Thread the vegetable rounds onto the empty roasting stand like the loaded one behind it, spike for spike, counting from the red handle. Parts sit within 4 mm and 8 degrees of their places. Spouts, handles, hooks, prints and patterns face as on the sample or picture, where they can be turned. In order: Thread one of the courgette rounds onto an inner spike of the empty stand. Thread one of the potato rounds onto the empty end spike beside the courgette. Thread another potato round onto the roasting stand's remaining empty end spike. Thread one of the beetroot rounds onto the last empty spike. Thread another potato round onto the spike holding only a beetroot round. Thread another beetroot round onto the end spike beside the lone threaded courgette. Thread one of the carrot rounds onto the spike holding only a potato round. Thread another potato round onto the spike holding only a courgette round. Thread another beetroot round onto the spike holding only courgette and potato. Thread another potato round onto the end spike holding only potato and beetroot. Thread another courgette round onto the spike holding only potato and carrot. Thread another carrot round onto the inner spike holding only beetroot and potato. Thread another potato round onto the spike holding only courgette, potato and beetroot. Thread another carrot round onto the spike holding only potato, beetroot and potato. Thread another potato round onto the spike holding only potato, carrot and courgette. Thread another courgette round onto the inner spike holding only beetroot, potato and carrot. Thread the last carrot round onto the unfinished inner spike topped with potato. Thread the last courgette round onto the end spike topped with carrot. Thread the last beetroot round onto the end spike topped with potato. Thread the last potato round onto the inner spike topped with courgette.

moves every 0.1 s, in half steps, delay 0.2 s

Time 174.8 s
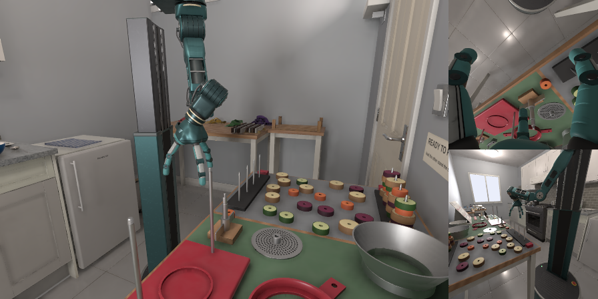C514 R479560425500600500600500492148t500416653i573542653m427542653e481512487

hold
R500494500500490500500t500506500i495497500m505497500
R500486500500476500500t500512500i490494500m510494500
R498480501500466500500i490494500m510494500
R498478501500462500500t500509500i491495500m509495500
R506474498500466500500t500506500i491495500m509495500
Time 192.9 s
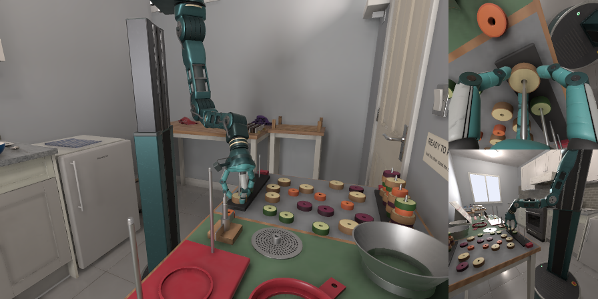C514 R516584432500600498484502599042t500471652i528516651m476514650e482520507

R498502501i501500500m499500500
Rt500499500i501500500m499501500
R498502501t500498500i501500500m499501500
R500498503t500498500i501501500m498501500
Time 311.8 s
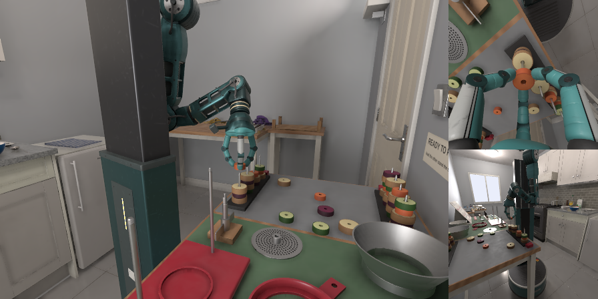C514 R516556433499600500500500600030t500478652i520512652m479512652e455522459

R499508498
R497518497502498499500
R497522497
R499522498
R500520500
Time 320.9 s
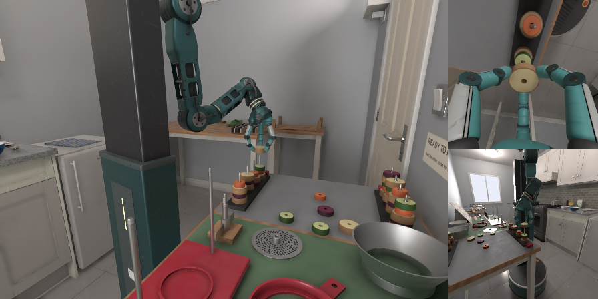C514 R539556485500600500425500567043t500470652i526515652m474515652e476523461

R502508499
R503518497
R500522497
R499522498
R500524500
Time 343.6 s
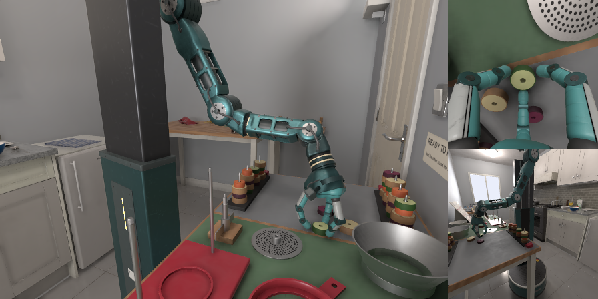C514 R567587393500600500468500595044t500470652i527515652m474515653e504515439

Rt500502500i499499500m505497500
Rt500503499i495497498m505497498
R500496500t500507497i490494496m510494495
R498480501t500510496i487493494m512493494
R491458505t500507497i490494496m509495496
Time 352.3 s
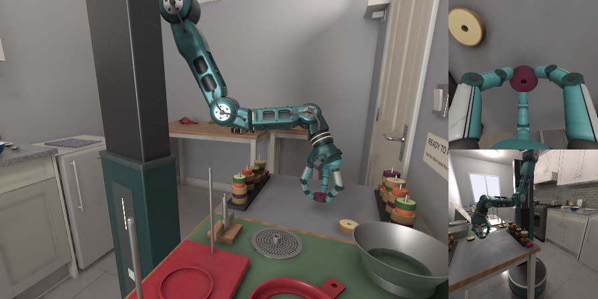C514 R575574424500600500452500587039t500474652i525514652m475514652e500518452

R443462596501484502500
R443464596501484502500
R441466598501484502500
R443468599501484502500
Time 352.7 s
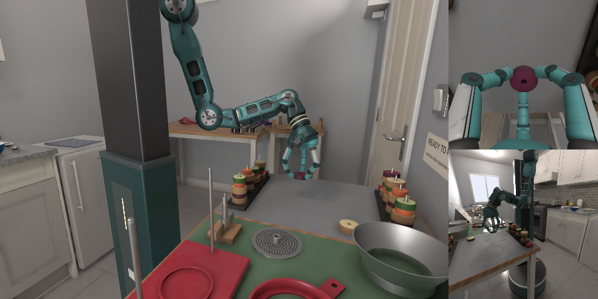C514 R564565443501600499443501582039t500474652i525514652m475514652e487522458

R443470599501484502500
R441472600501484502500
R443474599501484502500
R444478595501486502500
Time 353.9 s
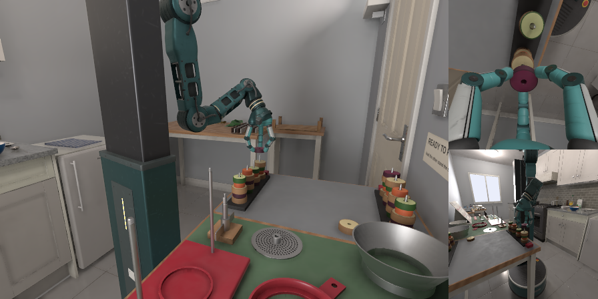C514 R539557485500600500425500567039t500474652i525514652m475514652e476523461

R502518496
R502524496
R500522497
R500522500
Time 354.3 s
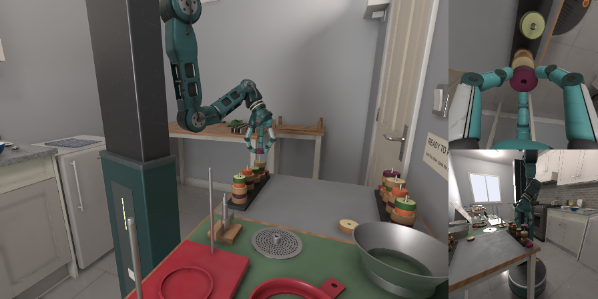C514 R539559484500600500425500567039t500474652i525514652m475514652e475523460

R500530500
R500544500
R500554500
R500552500
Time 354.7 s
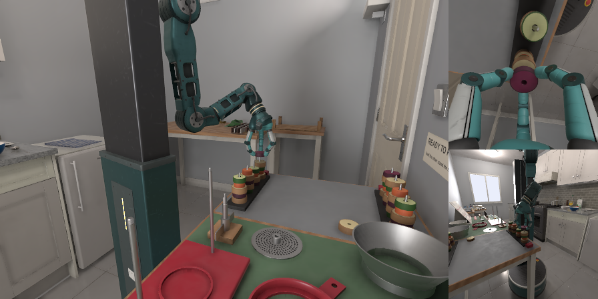C514 R540562484501600500425500567039t500474651i525514651m475514652e474523460

R498542501
hold
hold
R500514500t500516493i478488490m521488490
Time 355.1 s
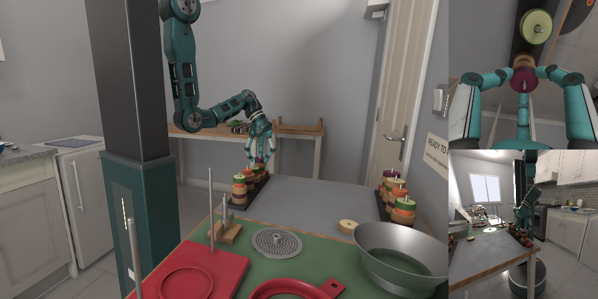C514 R540567484501600500425500567039t500474651i525514651m476514651e474523459

R500504500t500506498i492496498m508496498
R500502500t500499500i500500501m500500501
Rt500499500i501500500m499500500
R500502500t500498500i501501500m499501500
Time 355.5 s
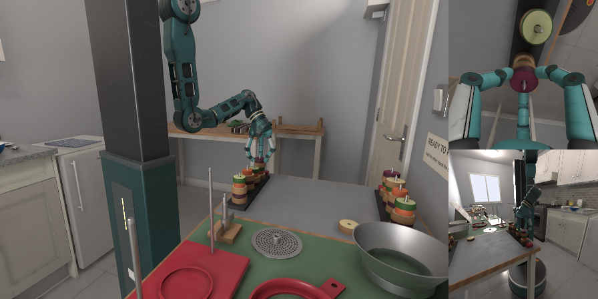C514 R540567484500600500425500567040t500473651i526515652m475515652e474523459

R500498500t500498500m499501500
R503484497t500494500i504503500m496503500
R509468492t500489501i509505500m491505500
R531464471
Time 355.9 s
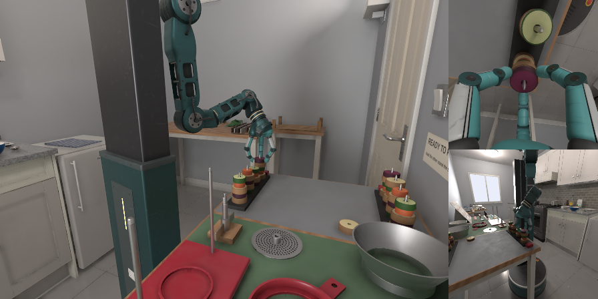C514 R539567484500600500425500567045t500470651i527516652m473516652e474523459

R554472449i505503500m495503500
R571488429
R576500417
R576508411
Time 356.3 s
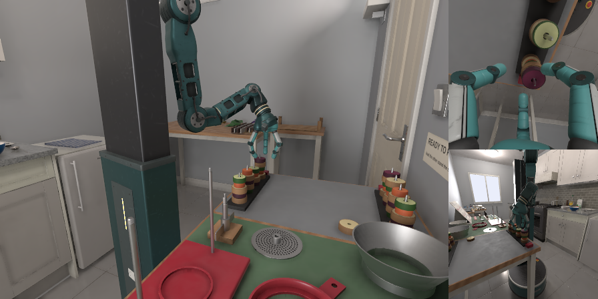C514 R547560477500600500425499567064t500460652i535520652m465520652e479523461

R574512408
R567516406
R562518403
R559520400
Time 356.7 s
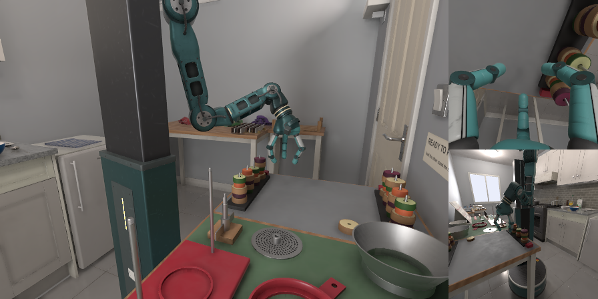C514 R563562458499600501425499567064t500460652i535520652m465520652e488522459

R555522398
R549522395
R544522394
R540524392
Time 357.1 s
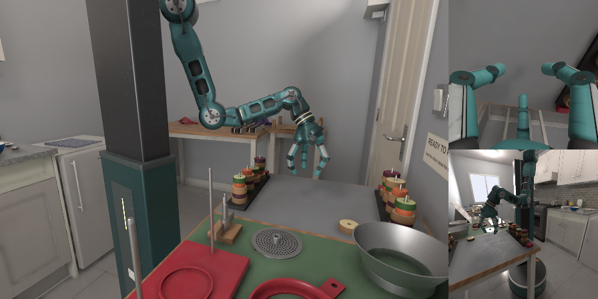C514 R574566438499600501425499567064t500460652i535520652m465520652e498519454

R536526391
R529528389
R524530390
R519534399
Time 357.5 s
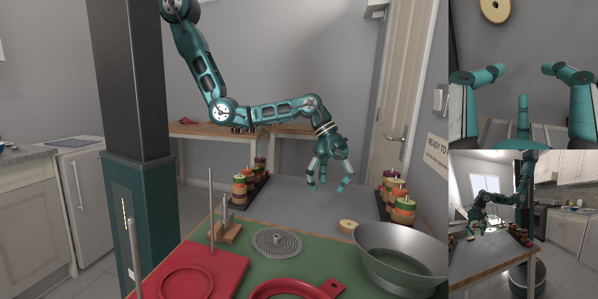C514 R582571415499600501425499567064t500460652i535520652m465520652e508514445

R515536413
R507536444
R504532473
R499520493
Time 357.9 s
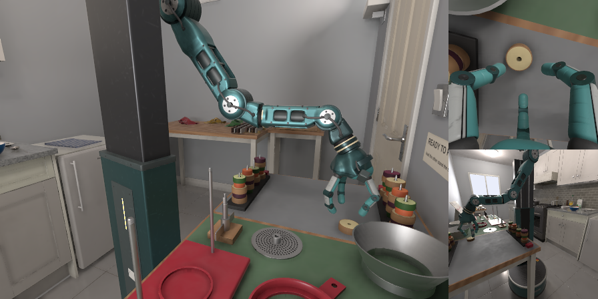C514 R586578395499600501425499567064t500460652i535520652m465520652e516507435

hold
hold
hold
R501514502t500503500i498499500m502499500
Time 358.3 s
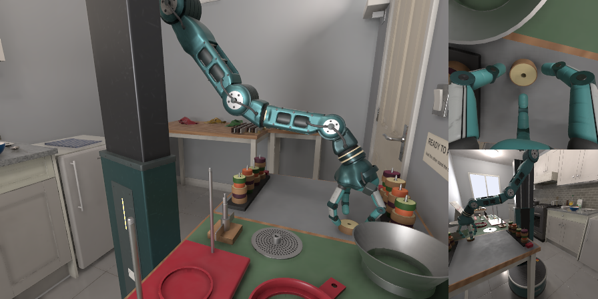C514 R586582393500600500425500567064t500460652i535520652m465520652e516507434

R501526502t500505500i496498500m504498500
R501524502
R500512500t500505500i497498500m504498500
R500504500t500505500i496498500m504498500
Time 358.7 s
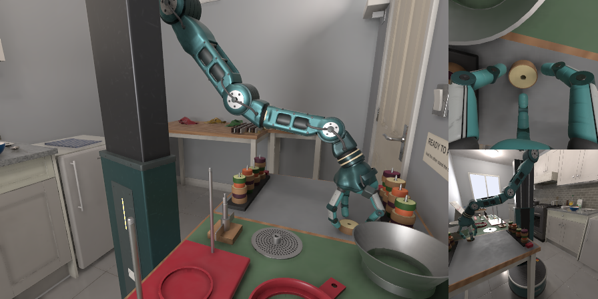C514 R586585393500600500425500567059t500463652i533519652m467519652e518505433

Rt500505500m504498500
R500500500t500505500i497498500m504498500
Rt500505500i497498500m504498500
Rt500499500i501500500m504498500
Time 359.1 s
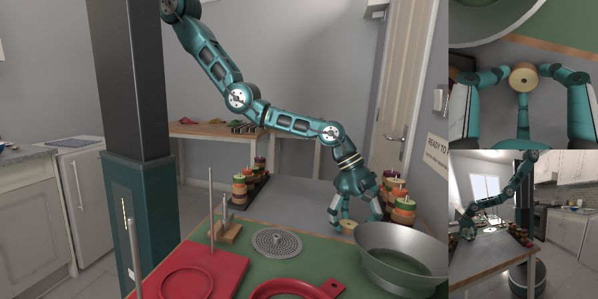C514 R586586393500600500425500567049t500469652i530517652m471517652e518505433

R500496500t500501500m500500501
R497480503t500510496i489494496m510494496
R494462508t500519493i478487491m520489491
R479446531t500524489i471483486m528484484
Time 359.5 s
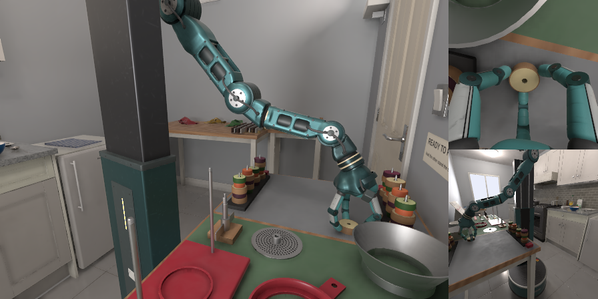C514 R586586393500600500425500567048t500469653i530518652m473516653e517506434

R462440554t500523490
R445444574m526485486
R437450583500500500500
R433458588
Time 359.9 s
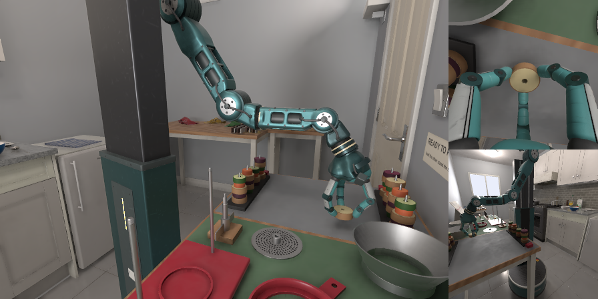C514 R581575401500600500425500567043t500472652i528516652m475514651e506514442

R433462588
R433468591
R433470591
R432472593
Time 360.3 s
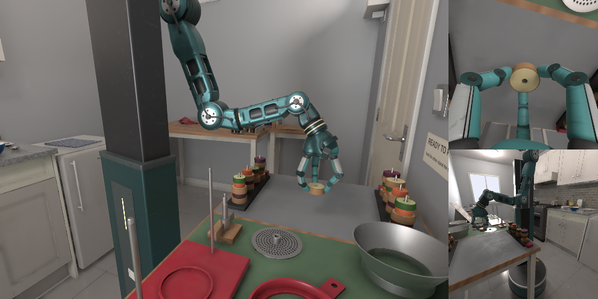C514 R567566419501600499425501567043t500472652i528516652m475514651e490521451

R432472593
R432474593
R432474593
R432476593
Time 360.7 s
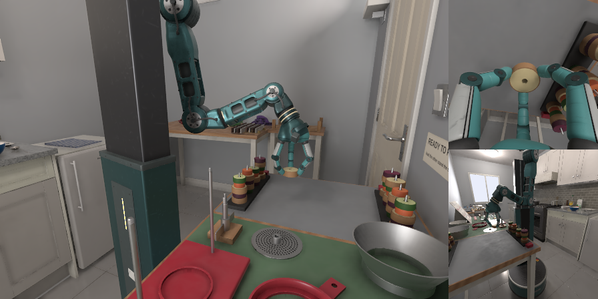C514 R553560438501600499425501567043t500472652i528516652m475514651e476523457

R433478594
R435484590
R441490582
R457502560
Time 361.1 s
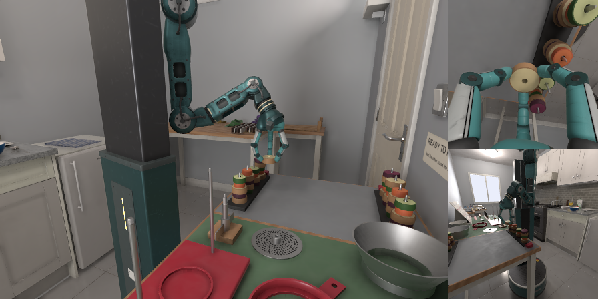C514 R540555456501600499425501567043t500472652i528516652m475514651e466523456

R474512538
R489512515
R498506504
hold
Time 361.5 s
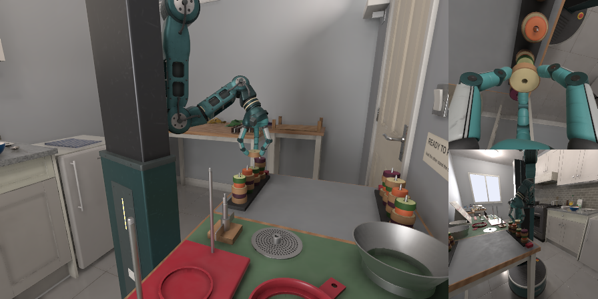C514 R531556467500600500425501567043t500472652i528516652m475514651e463523453

hold
R503508500
R503516500
R503522500
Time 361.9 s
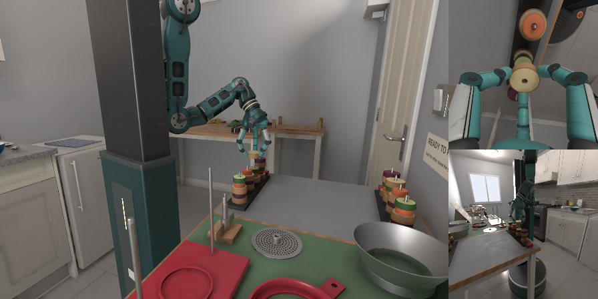C514 R531556467500600500425500567043t500472652i528516652m475514651e463523453

R502522499
R500524500
R499532498
R500546500
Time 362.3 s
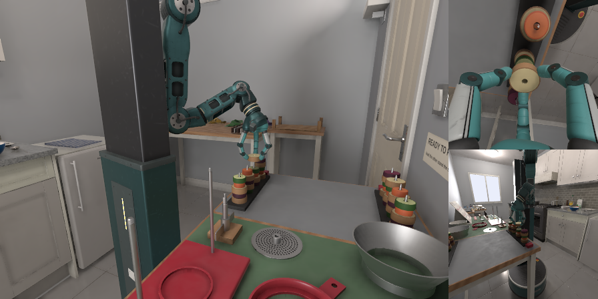C514 R532559467501600500425500567043t500472652i528516651m475514651e462523453

R500556500
R500556500
R500546500
R498532501
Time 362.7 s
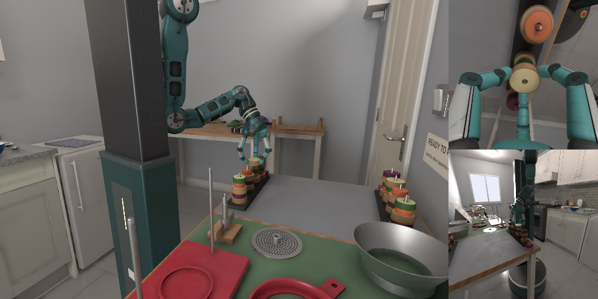C514 R532566467501600500425501567043t500472652i528516651m476514651e460523452

hold
hold
R500514500t500517493i479488492m520489491
R500504500t500506498i492496498m507496498
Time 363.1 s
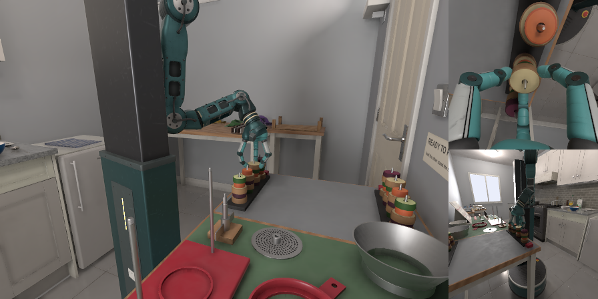C514 R532567467501600500425501567043t500472652i528516651m476514651e460523452

R500502500t500499500i500500501m500500501
Rt500499500i501500500m499500500
Rt500498500i501500500m499501500
R500500500t500498500i501501500m499501500
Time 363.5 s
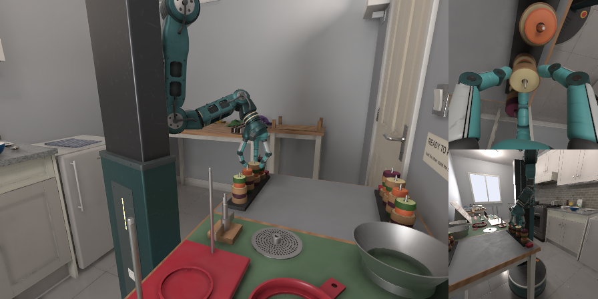C514 R532567467500600500425500567046t500471652i530517652m474515652e460523452

R500484500t500493500i504503500m495503500
R503466497t500486500i511506500m488507500
R512444492500502500500i511506501m487507501
R524428485500504500500i507504501m491505501
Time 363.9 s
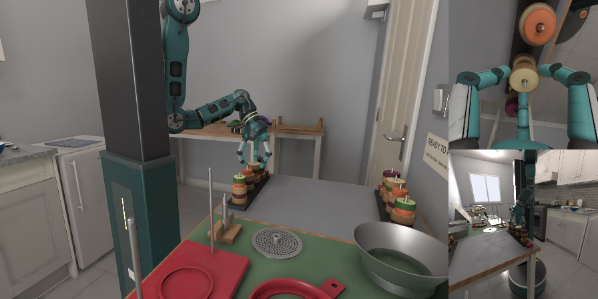C514 R532565467500600500425500567053t500466652i532519652m471517652e461523452

R535418476500506500500i501501501
R542418469500506500500t500499500
R545426467498506501500
R542436469498508501500
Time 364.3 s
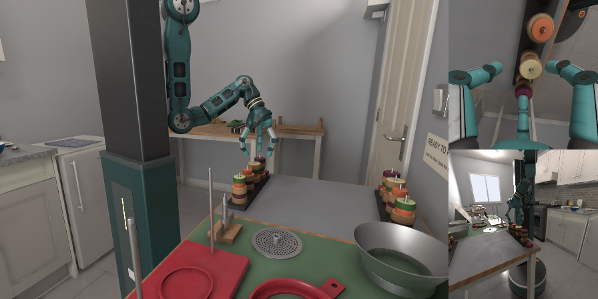C514 R537550463501600500428500569075t500455652i540523653m461523653e471523457

R533458477
R523478483500504500500
R511492491
hold
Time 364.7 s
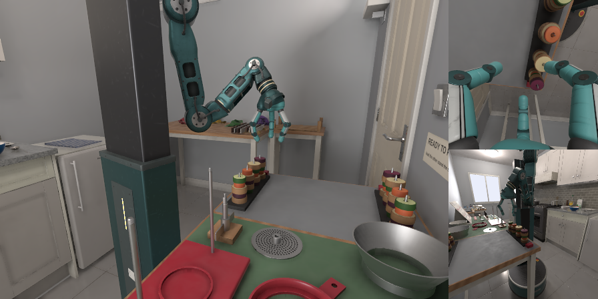C514 R545539458500600500430500572074t500455652i540523653m461523653e483523460

R500500500
hold
hold
hold
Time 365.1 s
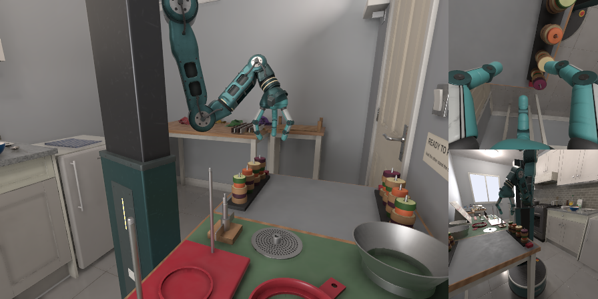C514 R546538457500600500431500572074t500455652i540523653m461523653e484522460

hold
hold
hold
hold
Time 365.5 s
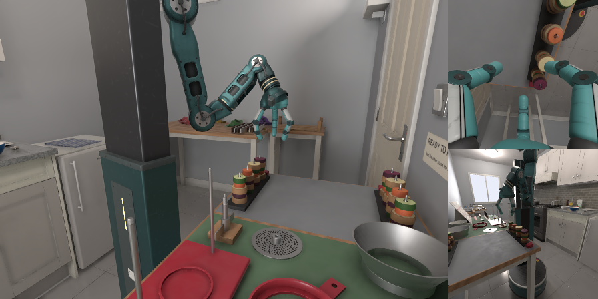C514 R546538457500600500431500572074t500455652i540523653m461523653e484522460

hold
hold
hold
hold
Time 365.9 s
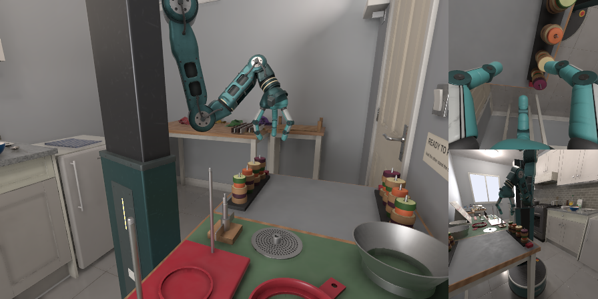C514 R546538457500600500431500572074t500455652i540523653m461523653e484522460

done
